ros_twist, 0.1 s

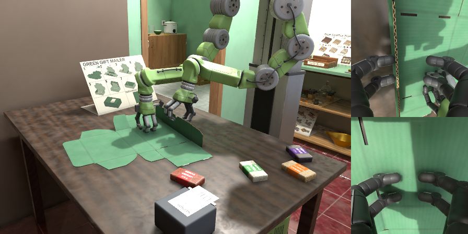R 546 -106 0, 1 0 -100, -8 100 0, 25, tips 18 -20 130, 18 20 130, -18 21 130, -18 -21 130. L 440 0 69, 31 2 -95, 95 6 32, 46, tips 18 32 131, 18 -30 130, -18 -31 131, -18 32 131. Base. Camera 1003 1071 544, -43 -83 -35, -89 45 2

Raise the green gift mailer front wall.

right_twist: {linear: {x: 0.000, y: 0.000, z: 0.000}, angular: {x: 0.00, y: 0.00, z: 0.00}}
right_gripper: {position: 0.038}
right_thumb: {thumb_x: 0.000, thumb_y: 0.000, thumb_z: 0.000}
right_index: {index_x: 0.000, index_y: 0.010, index_z: 0.004}
right_middle: {middle_x: 0.000, middle_y: 0.000, middle_z: 0.000}
right_ring: {ring_x: 0.000, ring_y: 0.000, ring_z: 0.000}
left_twist: {linear: {x: -0.085, y: -0.002, z: -0.034}, angular: {x: 0.00, y: 0.00, z: 0.00}}
left_gripper: {position: 0.047}
left_thumb: {thumb_x: 0.000, thumb_y: 0.000, thumb_z: 0.000}
left_index: {index_x: 0.000, index_y: -0.012, index_z: 0.000}
left_middle: {middle_x: 0.000, middle_y: 0.000, middle_z: 0.000}
left_ring: {ring_x: 0.000, ring_y: 0.000, ring_z: 0.000}
cmd_vel: {linear: {x: 0.000, y: 0.000}, angular: {z: 0.00}}
